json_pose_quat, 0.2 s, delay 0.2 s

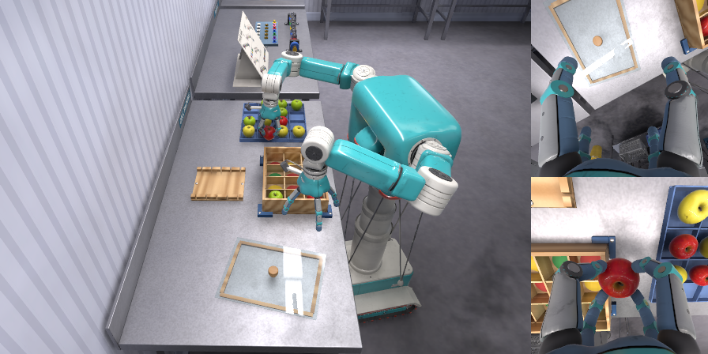R 460 -205 144, 3 -4 -100, -84 -54 -1, 48, tips 0 -30 123, 30 0 123, 0 31 123, -31 0 123. L 467 386 295, 0 0 -100, 0 -100 0, 126, tips 0 73 123, 73 0 123, 0 -73 123, -73 0 123. Base. Camera 730 1081 1067, -14 -73 -67, -98 20 0
{"right": {"position": [0.460, -0.205, 0.144], "rotation": [0.009, 0.878, -0.477, 0.024], "gripper": 0.048, "thumb": [0.000, -0.030, 0.123], "index": [0.030, 0.000, 0.123], "middle": [0.000, 0.031, 0.123], "ring": [-0.031, 0.000, 0.123]}, "left": {"position": [0.467, 0.386, 0.295], "rotation": [0.001, 1.000, 0.001, 0.001], "gripper": 0.126, "thumb": [0.000, 0.073, 0.123], "index": [0.073, 0.000, 0.123], "middle": [0.000, -0.073, 0.123], "ring": [-0.073, 0.000, 0.123]}, "base": [0.000, 0.000, 0.000]}

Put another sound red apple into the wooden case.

{"right": {"position": [0.453, -0.130, 0.117], "rotation": [0.013, 0.878, -0.477, 0.031], "gripper": 0.034, "thumb": [0.000, -0.015, 0.117], "index": [0.008, 0.000, 0.114], "middle": [0.000, 0.009, 0.114], "ring": [-0.010, 0.000, 0.115]}}
